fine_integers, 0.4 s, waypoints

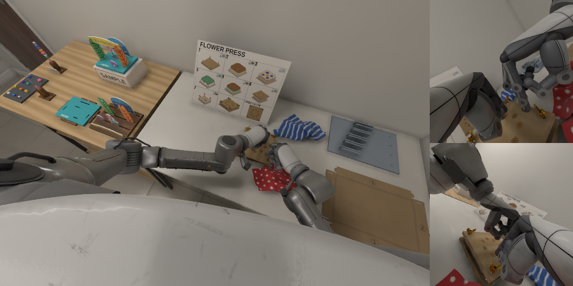R 455 -146 72, 38 31 -87, 76 43 48, 0, tips 23 48 87, 19 51 134, 7 47 80, -11 43 72. L 512 -127 69, 31 -38 -87, -66 57 -48, 0, tips 23 -48 87, 19 -52 134, 7 -47 80, -11 -43 72. Base. Camera 117 11 735, 46 9 -88, 19 -98 0
45539,-14625,7224,14281,24995,7065,0,2254,4789,8659,1916,5129,13444,709,4698,8033,-1099,4329,7161,51247,-12692,6906,-11863,26686,-7318,0,2253,-4790,8677,1857,-5157,13444,680,-4704,8037,-1085,-4316,7166,0,0,0

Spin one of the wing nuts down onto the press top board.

45500,-14589,6339,14283,24995,7066,0,2233,4832,8719,1882,5259,13517,712,4698,8025,-1112,4333,7151,51374,-12614,4781,-11863,26686,-7323,0,2261,-4829,8695,1828,-5180,13484,682,-4721,8043,-1083,-4317,7156,-1,8,1
